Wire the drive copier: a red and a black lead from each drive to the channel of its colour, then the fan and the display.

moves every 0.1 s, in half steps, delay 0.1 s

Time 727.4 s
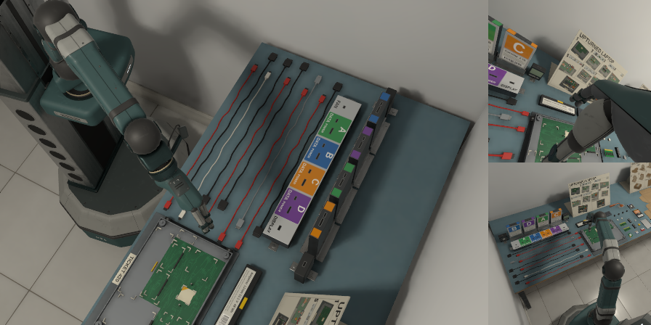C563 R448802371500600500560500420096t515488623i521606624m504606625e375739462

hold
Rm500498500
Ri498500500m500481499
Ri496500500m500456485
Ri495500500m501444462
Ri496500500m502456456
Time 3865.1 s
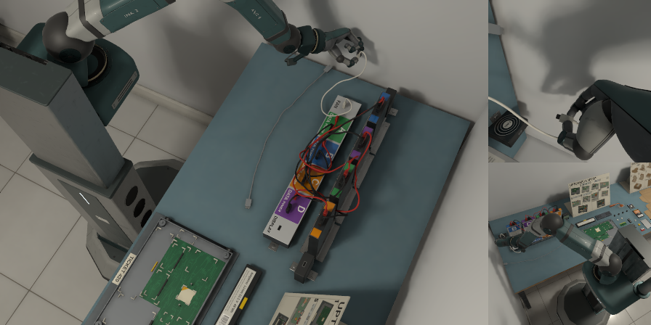C563 R560817481575550456552497585001t517535606i518557608m507545563e461717469

R560526466500506497500
R549518472500506497500
R538512475
R527510480500504500500t501508497i501492496
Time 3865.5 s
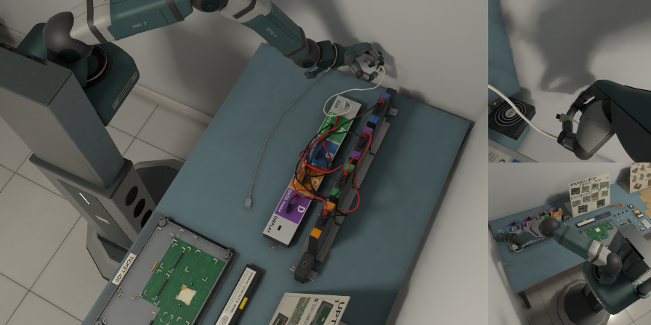C563 R572823474573549453556496583001t517535606i519557608m507545563e464727466

R515504489t501505498i501494497
Rt501504498i501495497
hold
Rm500500501
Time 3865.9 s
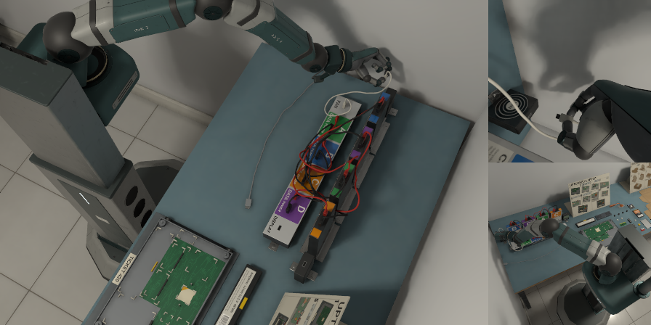C563 R575824472573549452557496582001t518535606i519557608m507545563e465729465

R502504499
R511518492499502496500
R521532485500502493500
R523536484500502493500
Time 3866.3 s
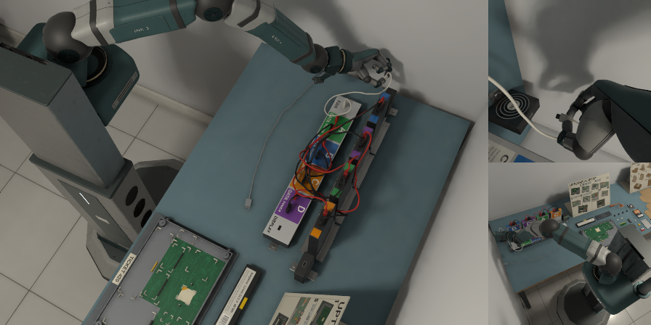C563 R577826470573548452557495582001t518535606i519557608m506545564e466734464

R517528485501502494500
R507514492
R502504499
hold
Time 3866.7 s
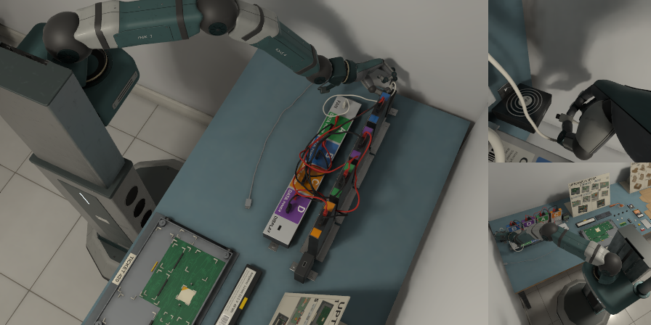C563 R580831468574546451558493581001t518535606i519557608m506545564e466740463

hold
hold
R499514498
R499526496
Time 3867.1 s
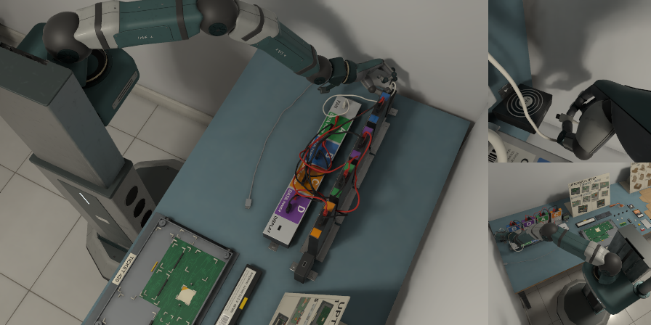C563 R579832468574546451558493581001t518535606i519557608m506545564e466741463

R499520496
R499508498500500500500
hold
hold
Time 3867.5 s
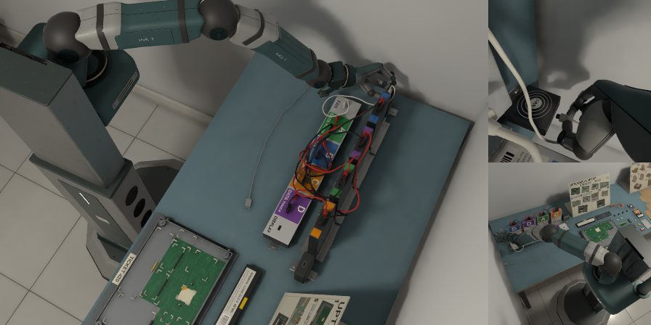C563 R579835467574545450558493581001t518535606i519557608m506545564e466744463

hold
R503500500
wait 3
R500502500
R500504500
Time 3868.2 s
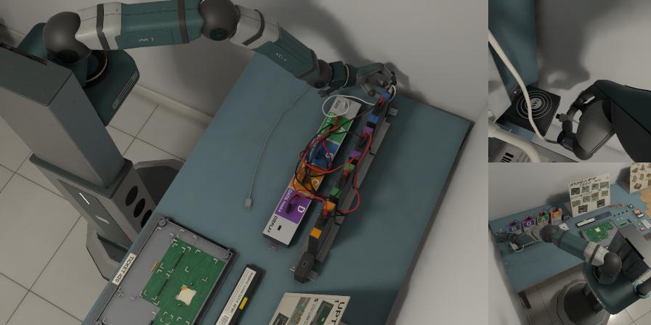C563 R580835467574545450558493581001t518535606i519557608m506545564e466744463

R500504500
hold
hold
hold
R497498500
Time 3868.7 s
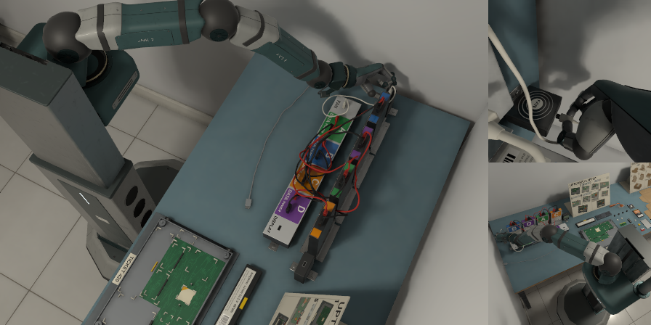C563 R580835467574545450558493581001t518535606i519557608m506545564e466745463

R497494500
hold
hold
R500502500
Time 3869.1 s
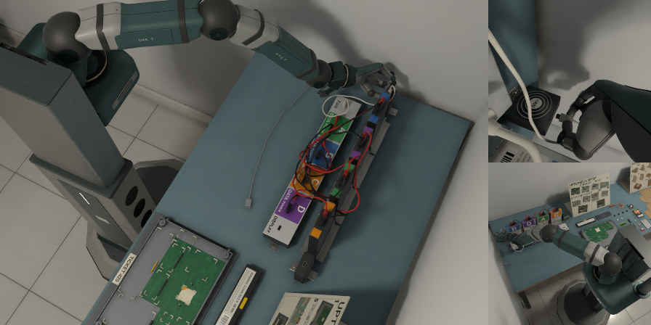C563 R579835467574546450559493581001t518535606i519557608m506545564e466744463

hold
R500502500
R500502500
hold
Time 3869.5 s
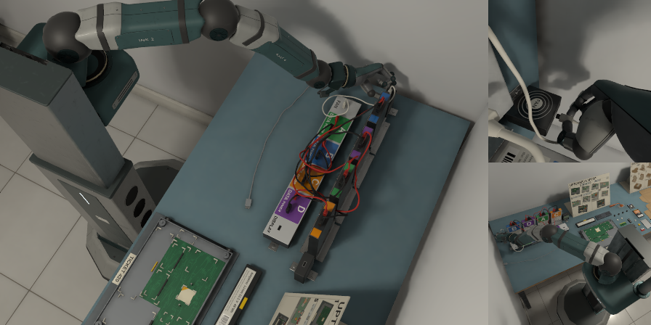C563 R579835467574545450559493581001t518535606i519557608m506545564e466744463

hold
hold
R497502500
R497504500
Rt501504499i500496498
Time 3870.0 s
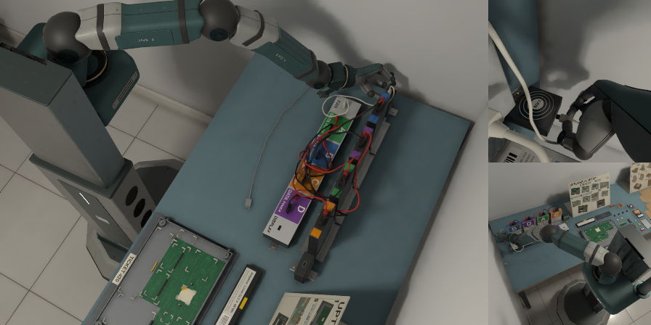C563 R579836467574545450559493581001t518535606i519557608m506545564e466745463

R500502500m500500501
hold
R503502500
R501502502
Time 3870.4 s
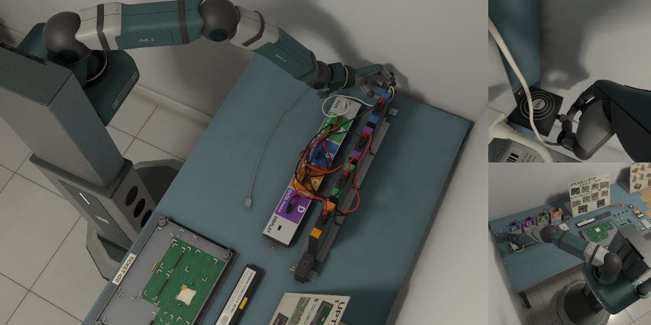C563 R579836467574545450559493581001t518534606i518557608m506545564e466745463

hold
R498502501
R497502500
hold
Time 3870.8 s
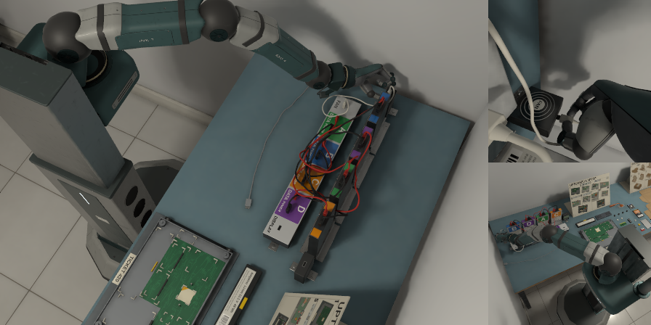C563 R579836467574545450558493581001t518534606i518557608m506545564e466745463

R500502497t501505498i501495497
Rt501506498i501494497m500500499
R502502499t501506497
Rt501507497i501493496
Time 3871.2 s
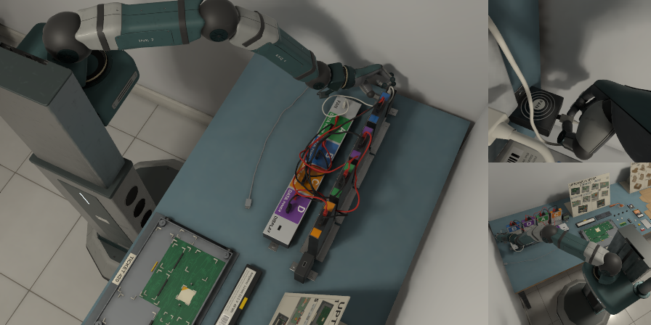C563 R579836467574545450559493581001t518535606i518557608m507545564e466745463

Rt501508497i501492496
R500502500m500500499
Ri502492496
hold
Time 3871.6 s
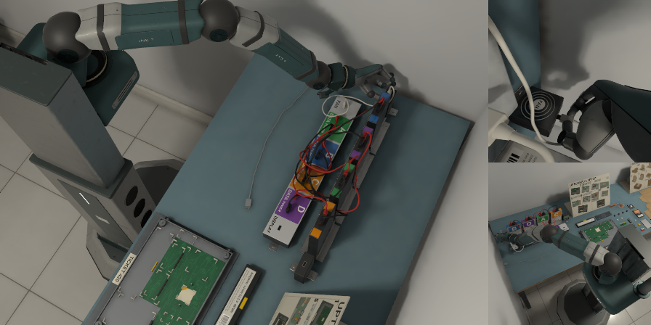C563 R579836467574545450559493581001t517535606i518557609m507545563e466745463

hold
R500500500
R500498500
R500496500
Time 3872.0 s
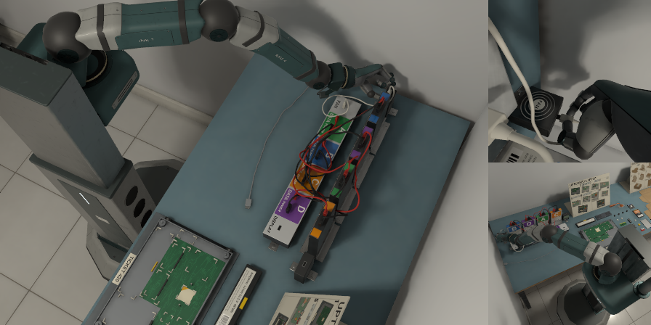C563 R579836467574546450559493581001t517535606i519557609m507545563e466745463

R500494500t501505498i500494497
R500494500t501503498i500495497
Rm500500501
Rm500500502
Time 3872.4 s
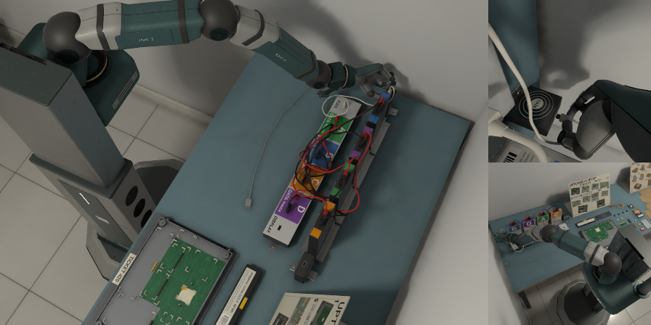C563 R579835467574545450559493581001t518535606i519557608m507545563e466744463

Ri501496498
hold
R500498500501500502500
R502496499502502503500
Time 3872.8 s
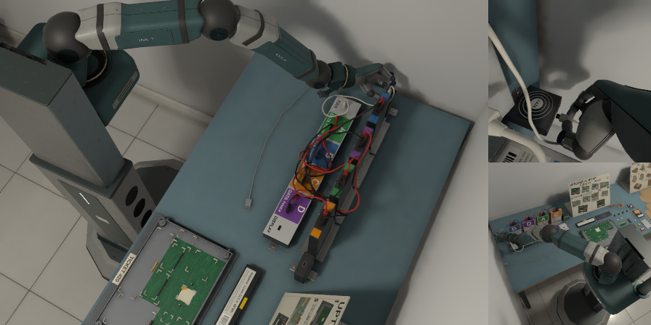C563 R579835467574546450559493581001t518535606i519557608m507545565e466744463

R502496499504502505500
R503498500
R501500502501500502500
R500504500
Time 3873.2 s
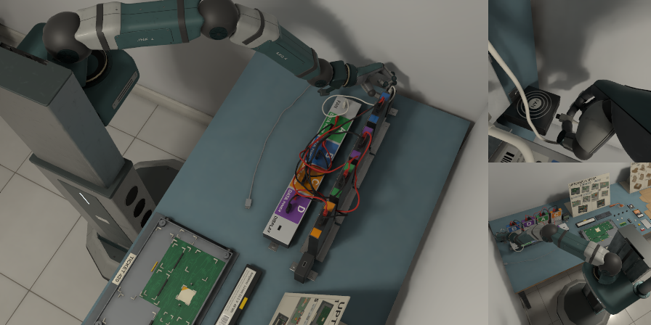C563 R580835467572548451559493580001t518535606i519557608m507545565e466743463

R500504500
R500504500
hold
hold
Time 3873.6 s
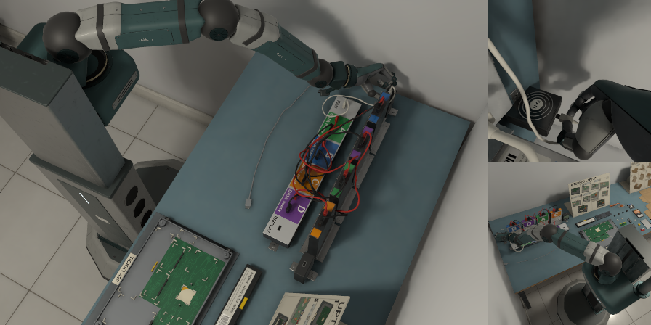C563 R580836467572549451559493580001t518535606i519557608m507545565e466744463

hold
R500496500
R500494500
hold
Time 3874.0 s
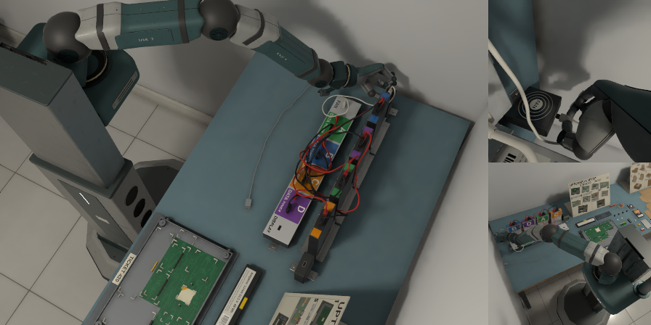C563 R580835467572549451559493580001t518535606i519557608m507545565e466743463

hold
hold
R502502499
hold
R500504500
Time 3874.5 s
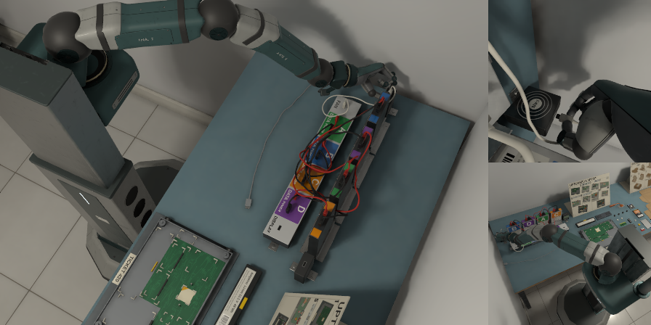C563 R580835467572549451559493580001t518535606i519557608m507545565e466744463

hold
hold
hold
R500496500499500498500
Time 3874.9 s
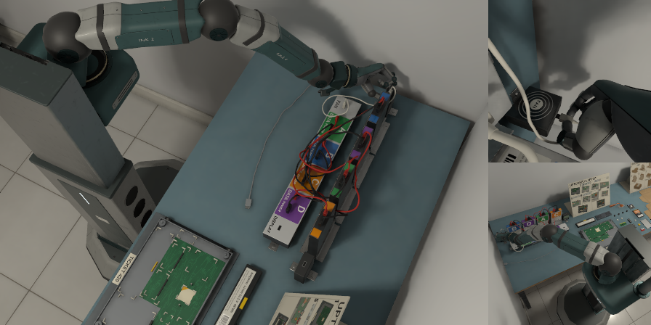C563 R580836467572549451559493580001t518535606i519557608m507545565e466744463

R500494500498498497500
R500496500496498495500
hold
R500502500
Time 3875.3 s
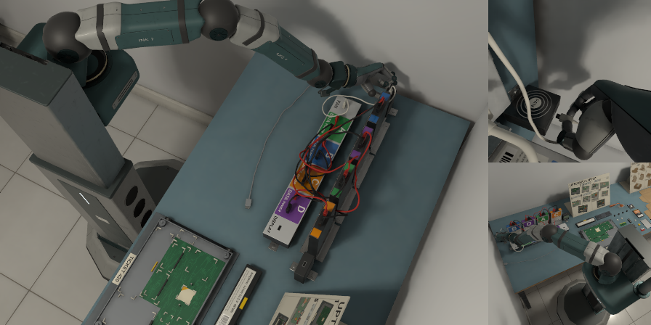C563 R580835467574546450559493581001t518535606i519557608m507545565e466744463

hold
R500504500
R500504500
hold
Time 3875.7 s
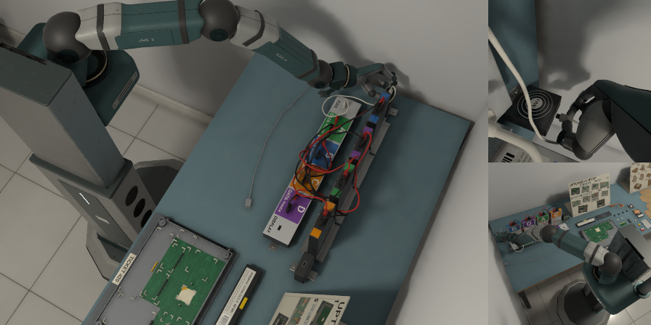C563 R580835467574546450559493581001t518535606i519557608m507545565e466745463

hold
hold
hold
R500502500
hold
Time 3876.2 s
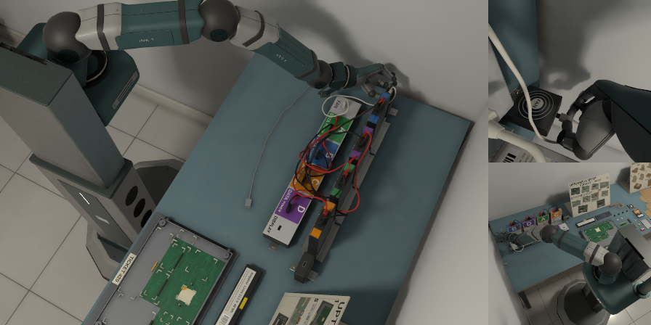C563 R580836467574546450559493581001t518535606i519557608m507545565e466745463

R500502500
R502502499
hold
R501502502
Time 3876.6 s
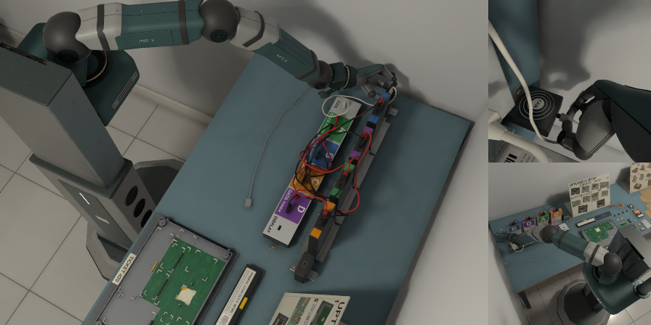C563 R580836467574546450559493581001t518535606i519557608m507545565e466746463

hold
R498502501
R497502500i500495498
R499502498t501505498i500494497m500500499
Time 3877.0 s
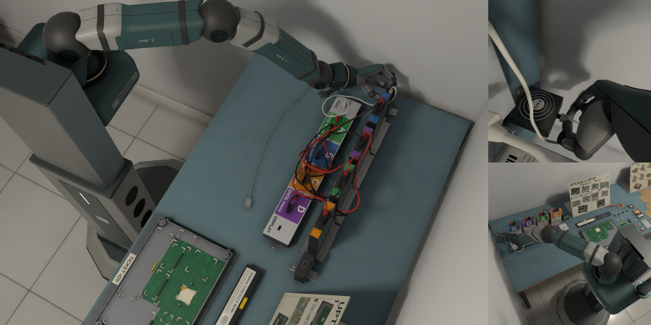C563 R580836467574546450559493581001t518535606i519557608m507545565e466745463

R500502497t501506498
Rt501507498i501493496
R502502499t501507497m500500499
Ri502492496
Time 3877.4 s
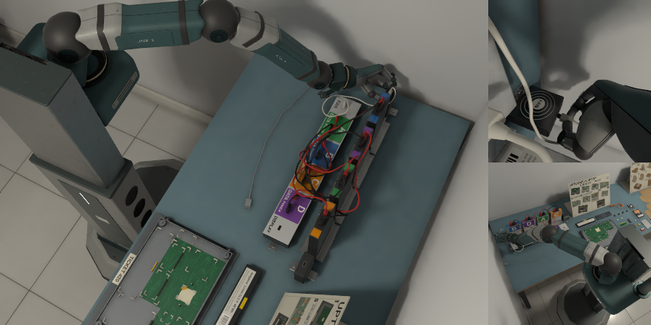C563 R580836467574546450559493581001t518535606i518557608m507545564e466746463

R500502500t502508497
hold
hold
hold
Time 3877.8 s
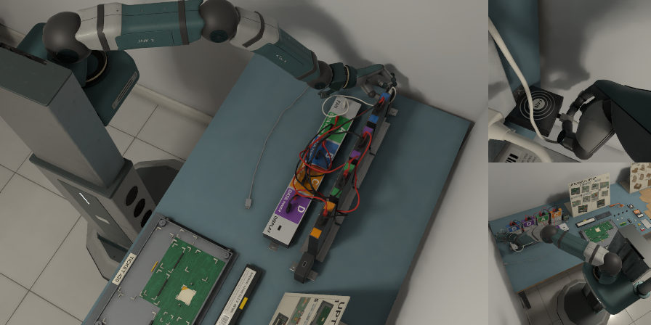C563 R580836467574546450559493581001t518535606i519557609m507545563e466746463

R499502498
hold
R498502497
R496502498
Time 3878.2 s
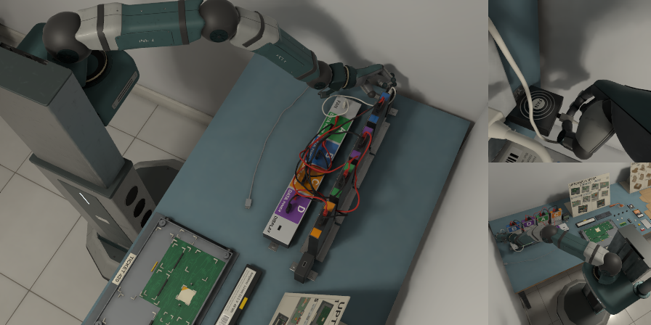C563 R580836467574546450559493581001t518535606i519557609m507545563e466745463

R497502500
hold
R499504498500500500500
R500504500
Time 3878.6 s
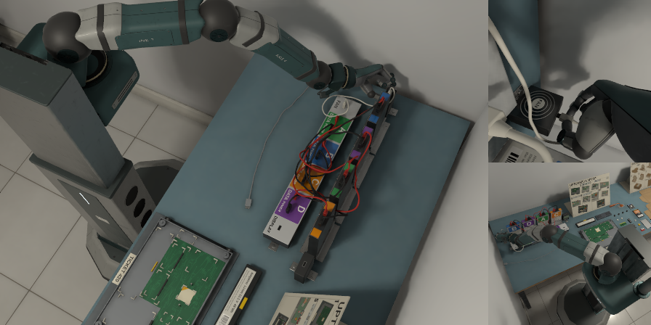C563 R579836467574546450559493581001t518535606i519557609m507545563e466745463

hold
R501504502
hold
hold
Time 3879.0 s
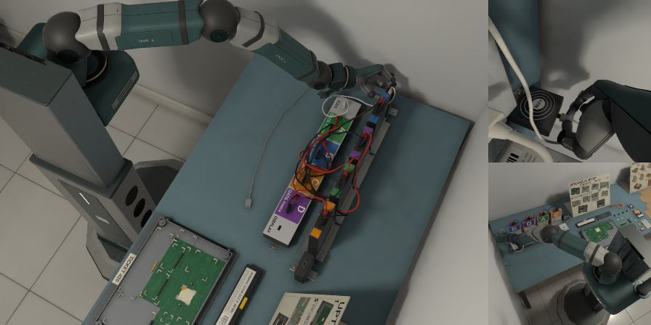C563 R580836467574546450559493581001t518535606i519557609m507545563e466745463

R499502498
hold
R498502497
R495502496
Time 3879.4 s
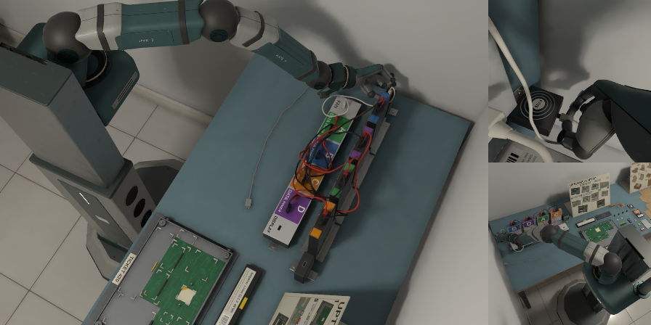C563 R579836467574546450559493581001t518535606i519557609m507545563e466745463

R496502498
R496502501
hold
R499504498
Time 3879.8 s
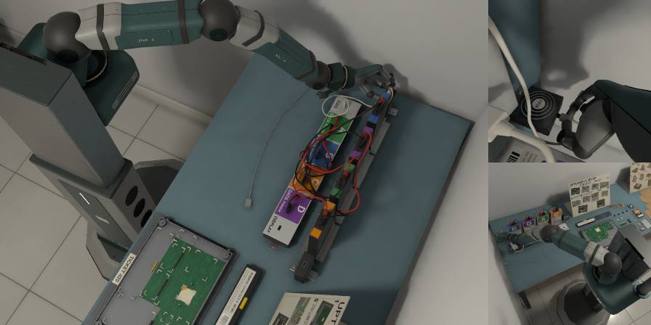C563 R579836467574546450559493581001t519535607i519557609m507545563e466744463

R502504499
R503504500
R503504500
hold
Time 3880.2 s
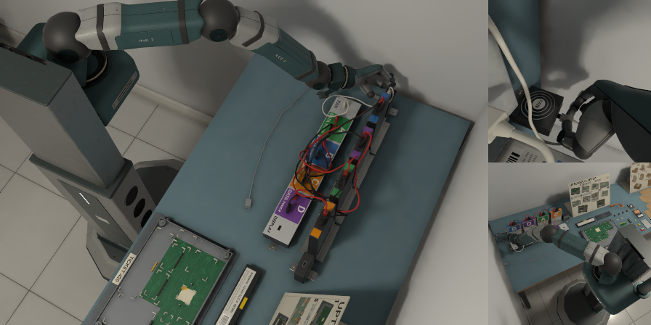C563 R579836467574546450559493581001t518535606i519557609m507545563e466745463

hold
R500500500
R500498500
R500494500
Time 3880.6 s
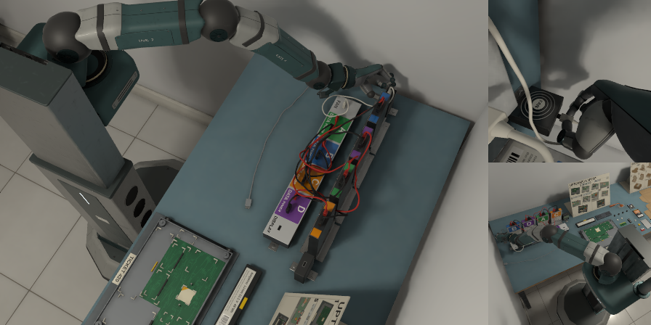C563 R579836467574546450559493581001t519535607i519557609m507545563e466745463

R500494500t500505498i500494496
Rt500503499i500495497
R500496500m500500501
hold
